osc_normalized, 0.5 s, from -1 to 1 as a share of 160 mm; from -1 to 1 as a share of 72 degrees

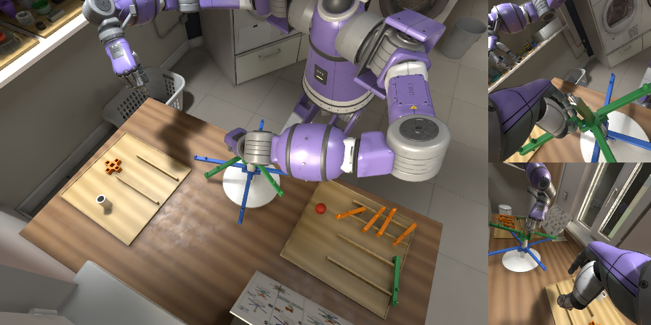R 515 -297 317, -17 20 -97, 46 88 10, 29, tips 15 16 124, 15 77 126, 7 43 74, -10 40 66. L 422 36 221, -5 -3 -100, 15 99 -4, 7, tips 15 -36 124, 24 -58 125, 7 -58 125, -10 -43 56. Base. Camera 713 375 918, -34 -39 -86, -74 67 -1

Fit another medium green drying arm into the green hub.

[0.000, 0.000, 0.000, 0.000, 0.000, 0.000, 0.41, 0.000, 0.000, 0.000, 0.000, 0.000, 0.000, 0.000, 0.000, 0.000, 0.000, 0.000, 0.000, -0.003, 0.001, -0.129, 0.003, -0.007, 0.009, 1.00, 0.000, 0.000, 0.000, 0.000, 0.000, 0.000, 0.000, 0.000, 0.000, 0.000, 0.000, 0.000, 0.000, 0.000, 0.000]
